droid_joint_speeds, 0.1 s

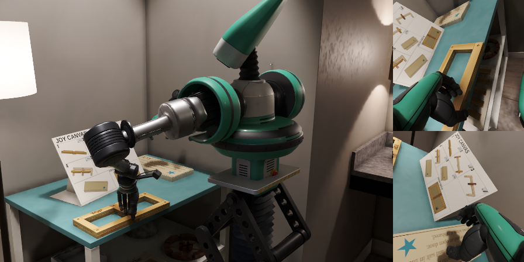R joints 75 19 -46 25 80 -69 -60, 673 -228 191, 1 0 -100, 59 81 0, 60, tips 15 9 124, 21 84 125, 4 84 125, -13 85 122, -27 87 109. L joints 58 75 -96 121 47 -32 23, 350 213 39, -6 5 -100, -76 64 8, 33, tips 15 -21 125, 21 -68 124, 4 -71 124, -13 -73 122, -28 -75 109. Torso joints 343. Base. Camera -706 1076 676, 64 -73 -23, -75 -66 1

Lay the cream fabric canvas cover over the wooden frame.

[-0.03, -0.07, 0.40, -0.05, -0.38, -0.06, -0.04, 0.37, 0.000, 0.000, 0.000, 0.000, 0.000, 0.000, 0.000, 0.000, 0.000, 0.000, 0.000, 0.000, 0.000, 0.000, 0.000, 0.00, 0.00, 0.00, -0.01, 0.00, 0.00, 0.00, 0.49, 0.000, 0.000, 0.000, 0.005, -0.012, 0.001, 0.000, 0.000, 0.000, 0.000, 0.000, 0.000, 0.000, 0.000, 0.000, 0.001, 0.000, 0.000, 0.00]
